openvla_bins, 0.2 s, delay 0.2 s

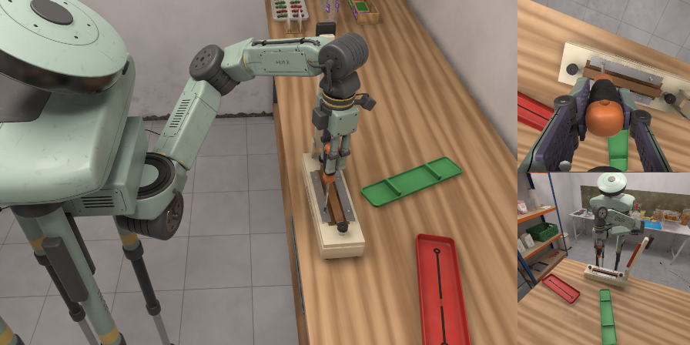R 158 -31 985, 2 73 68, -38 -63 68, 31. Base. Camera 889, -1 -73 -68

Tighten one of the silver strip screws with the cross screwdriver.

128 129 128 126 64 69 46 128 128 128
